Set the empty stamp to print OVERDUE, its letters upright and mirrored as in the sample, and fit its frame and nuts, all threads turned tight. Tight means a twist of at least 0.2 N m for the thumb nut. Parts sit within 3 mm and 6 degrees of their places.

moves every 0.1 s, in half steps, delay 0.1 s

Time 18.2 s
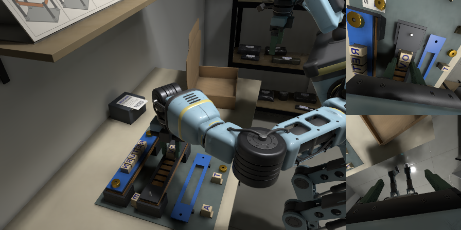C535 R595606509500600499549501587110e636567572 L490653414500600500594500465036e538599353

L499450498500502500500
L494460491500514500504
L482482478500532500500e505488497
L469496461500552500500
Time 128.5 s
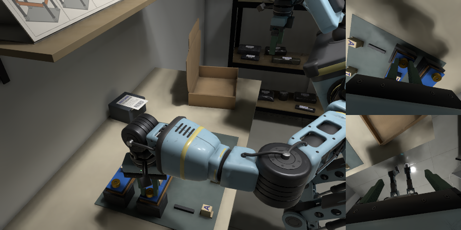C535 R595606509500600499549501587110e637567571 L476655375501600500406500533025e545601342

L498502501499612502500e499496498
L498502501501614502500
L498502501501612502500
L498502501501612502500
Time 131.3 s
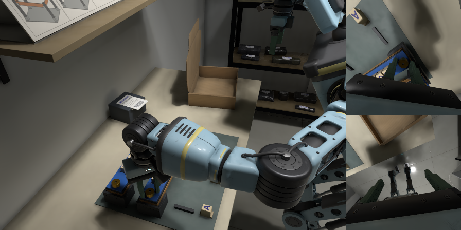C535 R595606509500600499549501587110e637567571 L476655375500600500417500445033e545601342

L500498500500388500500
L502502499500388500500
L500500500500388500500
L500500500500386500500e498496501
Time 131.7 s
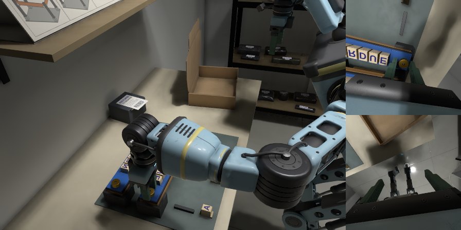C535 R595606509500600499549501587110e637567571 L476655375500600500486500401033e545601342

Re496506501 L500500500502386499500
L500500500502388499500
L499502498500388500500e499498498
L500500500500388500500
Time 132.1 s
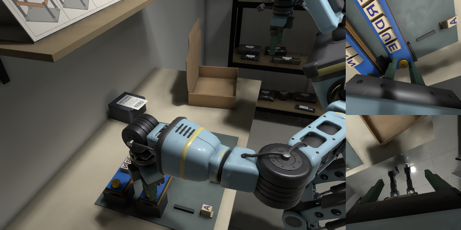C535 R595606509500600499549501587110e636567572 L476655375500600500567500425033e545601342

L501498502502396499479
L500500500502436499500
L500500500500478500500
hold
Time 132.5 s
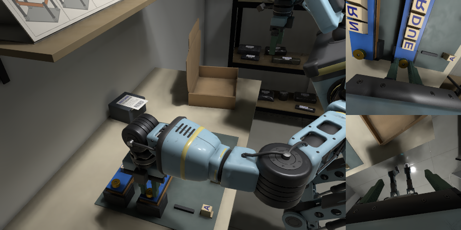C535 R595606509500600499549501587110e636567572 L476655375500600500594500467025e545601342

L498502501500508500500
L498502501500546500500
L498502501500586500500e500496500
L498502501500602500500
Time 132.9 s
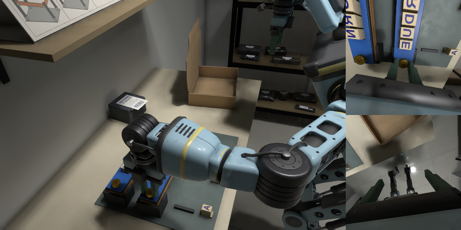C535 R595606509500600499549501587110e636567572 L476655375500600500584500446025e545601342

L498502501500608500500
L498502501499608502500
L498502501499606502500
Re502500499 L498502501500608500500e500496500
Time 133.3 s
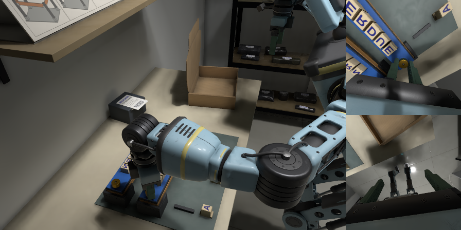C535 R595606509500600499549501587110e636567572 L476655375500600500509500400025e545601342

L498502501500608500500
L498502501500608500500
L498502501498608501500
L498502501499608502500
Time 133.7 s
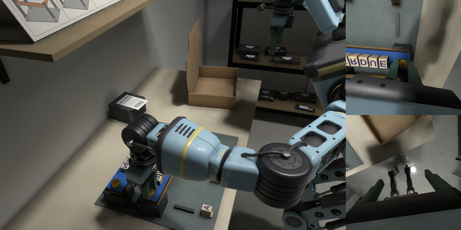C535 R595606509499600499549501587110e636567571 L476655375500600500442500419025e545601342

L498502501501608502500e499496498
L498502501500608500500
L499502502500608500500
L499502502501606502500
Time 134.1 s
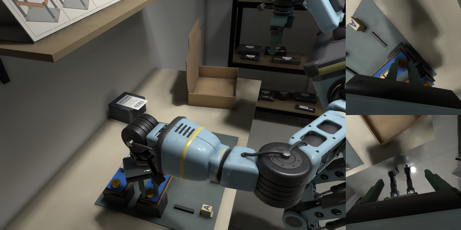C535 R595606509499600499549501587110e636567571 L476655375500600500400500497025e545601342

L499502502501608502500
L498502501501606502500e499496498
L498502501501600502500
L499502502501562502500
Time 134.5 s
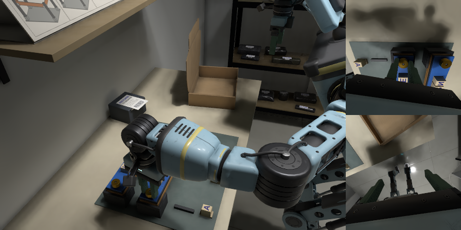C535 R595606509499600499549501587110e636567572 L476655375500600500427500568026e545601342

L501500502500524500500
hold
L498500501
hold
L498500501501506502500
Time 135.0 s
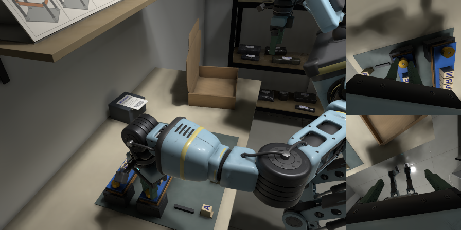C535 R595606509500600499549501587110e636567572 L476655375501600500435500576025e545601342

L498500501501530502500
L498500501500550500500
L498500501500538500500
L501500502
